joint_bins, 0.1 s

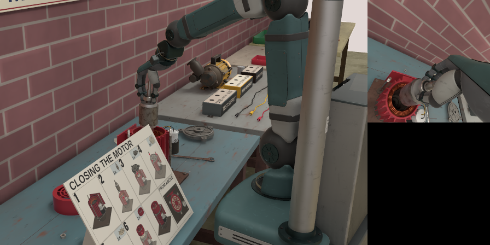R joints 12 -1 116 27 0, 536 -88 285, 0 0 -100, 98 -21 0, 25, tips 17 25 124, 24 65 126, 5 65 126. Torso joints 569. Base. Camera -331 1032 720, 52 -79 -34, -83 -56 2

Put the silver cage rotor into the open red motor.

128 131 133 120 128 27 128 128 128 128 128 128 128 128 128 128 128 128 128
